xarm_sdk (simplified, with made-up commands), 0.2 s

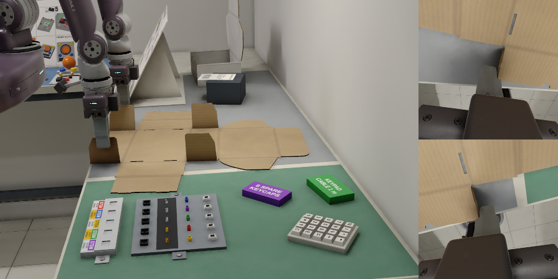R 345 -138 66, 0 -1 -100, 0 -100 1, 0. L 348 141 66, 0 0 -100, -1 -100 0, 0. Base. Camera 644 -1332 513, -4 94 -35, 100 3 -4
right.set_servo_cartesian([345.5, -138.3, 65.6, 179.5, 0.0, -0.1])
right.set_gripper_position(0)
left.set_servo_cartesian([347.8, 141.1, 66.2, 179.9, 0.2, -0.5])
left.set_gripper_position(0)
base.move(0.0, 0.0, 0.0)

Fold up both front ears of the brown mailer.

right.set_servo_cartesian([345.2, -115.0, 66.9, 179.8, 0.1, -0.1])
left.set_servo_cartesian([347.8, 118.1, 68.5, 179.6, 0.2, -0.5])
left.set_gripper_position(3)
